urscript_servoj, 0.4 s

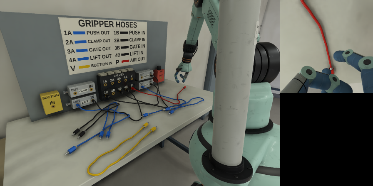R joints 42 39 93 15 33 -29, 433 -384 91, 18 -8 -98, 89 -41 19, 34, tips 0 29 103, 20 11 146, -20 12 147. Torso joints 281. Base. Camera -160 485 413, 72 -58 -37, -63 -78 -1
servoj([0.7292, 0.6787, 1.6261, 0.2701, 0.5675, -0.5011])
rq_move(194)
set_thumb([0.000, 0.029, 0.103])
set_index([0.020, 0.011, 0.146])
set_middle([-0.020, 0.012, 0.147])
set_torso([0.281])
set_base([0.000, 0.000, 0.0000])

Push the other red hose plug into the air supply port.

servoj([0.7307, 0.6617, 1.5812, 0.1943, 0.5871, -0.3427])
rq_move(195)
set_index([0.021, 0.010, 0.146])
set_middle([-0.020, 0.011, 0.146])
